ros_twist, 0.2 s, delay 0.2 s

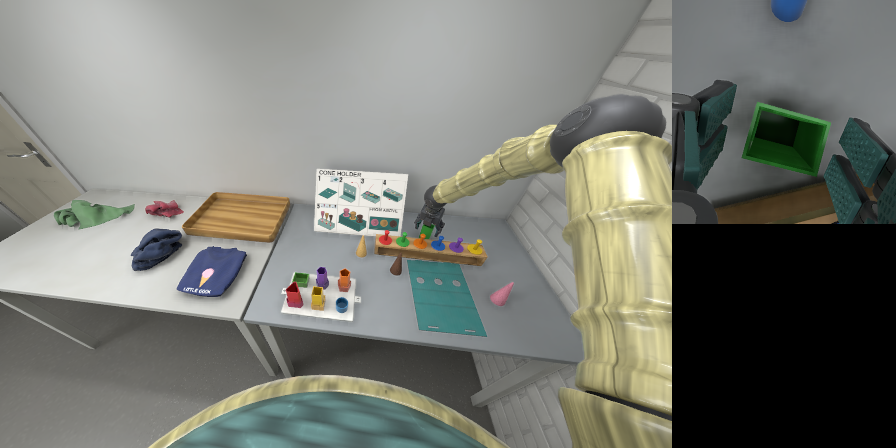R 941 -306 878, 32 -17 -93, -47 -88 0, 77. Base. Camera 134 10 1569, 74 10 -66, 13 -99 0

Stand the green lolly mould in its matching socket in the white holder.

twist: {linear: {x: 0.000, y: 0.000, z: 0.000}, angular: {x: 0.00, y: 0.00, z: 0.00}}
gripper: {position: 0.077}
cmd_vel: {linear: {x: 0.000, y: 0.000}, angular: {z: 0.00}}
